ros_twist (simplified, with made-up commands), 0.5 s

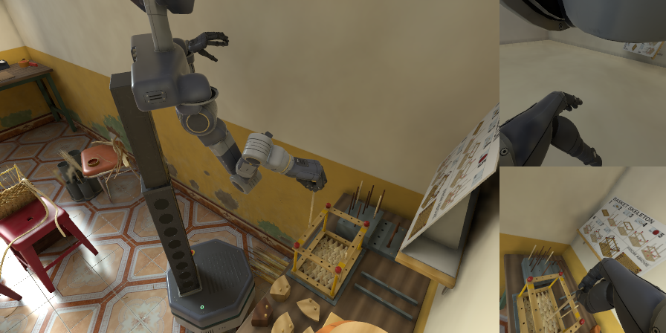R 358 -432 387, 27 -5 -96, 92 -27 28, 0, tips 16 42 122, 16 60 126, 5 50 122, -10 40 66, -21 39 60. L 279 317 601, 89 -2 -45, -35 58 -73, 96, tips 15 12 123, 21 -106 124, 4 -106 125, -13 -107 122, -28 -104 102. Base. Camera -6 -992 980, 23 76 -62, 95 -32 -5

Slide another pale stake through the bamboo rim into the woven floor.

right_twist: {linear: {x: -0.022, y: -0.005, z: -0.054}, angular: {x: 0.00, y: 0.00, z: 0.00}}
right_gripper: {position: 0.000}
right_thumb: {thumb_x: 0.000, thumb_y: 0.000, thumb_z: 0.000}
right_index: {index_x: 0.000, index_y: 0.000, index_z: 0.000}
right_middle: {middle_x: 0.000, middle_y: 0.000, middle_z: 0.000}
right_ring: {ring_x: 0.000, ring_y: 0.000, ring_z: 0.000}
right_little: {little_x: 0.000, little_y: 0.000, little_z: 0.000}
left_twist: {linear: {x: 0.000, y: 0.000, z: 0.000}, angular: {x: 0.00, y: 0.00, z: 0.00}}
left_gripper: {position: 0.096}
left_thumb: {thumb_x: 0.000, thumb_y: 0.000, thumb_z: 0.000}
left_index: {index_x: 0.000, index_y: 0.000, index_z: 0.000}
left_middle: {middle_x: 0.000, middle_y: 0.000, middle_z: 0.000}
left_ring: {ring_x: 0.000, ring_y: 0.000, ring_z: 0.000}
left_little: {little_x: 0.000, little_y: 0.000, little_z: 0.000}
cmd_vel: {linear: {x: 0.000, y: 0.000}, angular: {z: 0.000}}
